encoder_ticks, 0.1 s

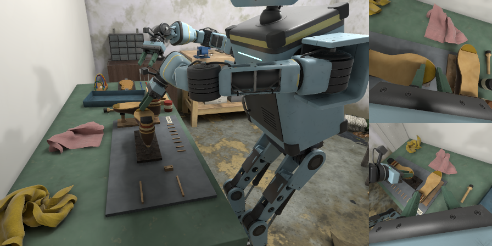R joints 123 87 -93 109 -63 55 -31, 492 -380 281, 51 56 -66, 74 -68 -1, 55. L joints 105 -12 -92 76 -134 87 91, 532 -154 147, 61 0 -79, 1 -100 1, 27. Torso joints 449. Base. Camera 574 749 501, -22 -87 -44, -97 24 1
3446,3042,995,3293,1329,2670,1696,55,3241,1909,999,2913,525,3040,3083,27,449,0,0,2048

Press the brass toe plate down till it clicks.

3445,3043,994,3294,1328,2669,1696,55,3242,1909,1002,2914,527,3044,3082,42,449,0,0,2048
